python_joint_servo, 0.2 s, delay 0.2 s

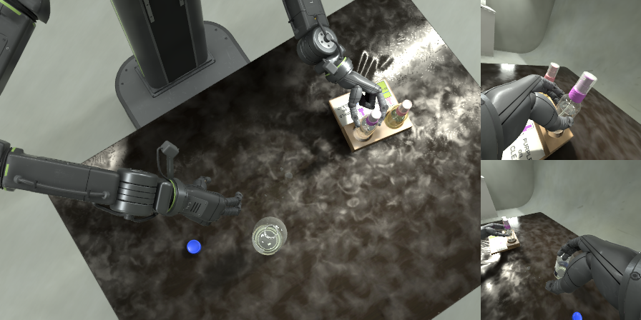R joints 73 65 -93 112 89 -30 26, 471 -152 241, -21 46 -86, 91 42 0, 50, tips 13 8 104, 20 71 105, 6 70 105, -8 34 56, -18 33 50. L joints -15 12 -13 100 -56 -31 146, 487 216 88, 83 -38 -41, -42 -91 1, 30, tips 12 -15 104, 20 -58 106, 5 -58 105, -9 -35 47, -18 -35 43. Torso joints 806. Base. Camera 662 -230 1287, -20 13 -97, 54 84 0
right.servo_j([1.272, 1.132, -1.628, 1.957, 1.560, -0.529, 0.450])
right.gripper.move(0.050)
right.move_thumb(0.013, 0.008, 0.104)
right.move_index(0.020, 0.071, 0.105)
right.move_middle(0.006, 0.070, 0.105)
right.move_ring(-0.008, 0.034, 0.056)
right.move_little(-0.018, 0.033, 0.050)
left.servo_j([-0.265, 0.208, -0.227, 1.747, -0.982, -0.543, 2.554])
left.gripper.move(0.030)
left.move_thumb(0.012, -0.015, 0.104)
left.move_index(0.020, -0.058, 0.106)
left.move_middle(0.005, -0.058, 0.105)
left.move_ring(-0.009, -0.035, 0.047)
left.move_little(-0.018, -0.035, 0.043)
torso.move(0.806)
base.move(0.000, 0.000, 0.000)

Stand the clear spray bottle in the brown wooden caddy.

right.move_thumb(0.012, 0.008, 0.105)
right.move_ring(-0.008, 0.034, 0.055)
right.move_little(-0.018, 0.032, 0.050)
left.servo_j([-0.261, 0.183, -0.209, 1.692, -1.043, -0.499, 2.607])
left.gripper.move(0.015)
left.move_thumb(0.014, -0.034, 0.100)
left.move_index(0.019, -0.048, 0.103)
left.move_middle(0.004, -0.049, 0.102)
